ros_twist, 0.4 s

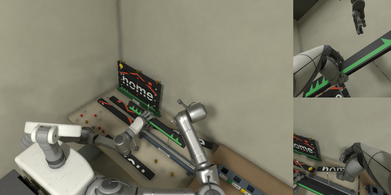R 657 -278 428, 6 45 -89, 99 -14 0, 39, tips 14 23 134, 25 78 135, 7 78 135, -11 43 71. L 612 -97 297, 91 -13 -40, -39 8 -92, 40, tips 14 -22 134, 25 -77 135, 7 -78 135, -11 -78 131. Base. Camera -131 -519 1270, 62 39 -68, 56 -83 4

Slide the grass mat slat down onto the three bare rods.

right_twist: {linear: {x: 0.000, y: 0.000, z: 0.000}, angular: {x: 0.00, y: 0.00, z: 0.00}}
right_gripper: {position: 0.039}
right_thumb: {thumb_x: 0.000, thumb_y: 0.000, thumb_z: 0.000}
right_index: {index_x: 0.000, index_y: 0.000, index_z: 0.000}
right_middle: {middle_x: 0.000, middle_y: 0.000, middle_z: 0.000}
right_ring: {ring_x: 0.000, ring_y: 0.000, ring_z: 0.000}
left_twist: {linear: {x: 0.023, y: -0.151, z: 0.153}, angular: {x: -0.13, y: -0.76, z: 0.04}}
left_gripper: {position: 0.025}
left_thumb: {thumb_x: 0.000, thumb_y: 0.000, thumb_z: 0.000}
left_index: {index_x: 0.000, index_y: 0.000, index_z: 0.000}
left_middle: {middle_x: 0.000, middle_y: 0.000, middle_z: 0.000}
left_ring: {ring_x: 0.000, ring_y: 0.000, ring_z: 0.000}
cmd_vel: {linear: {x: 0.000, y: 0.000}, angular: {z: 0.000}}
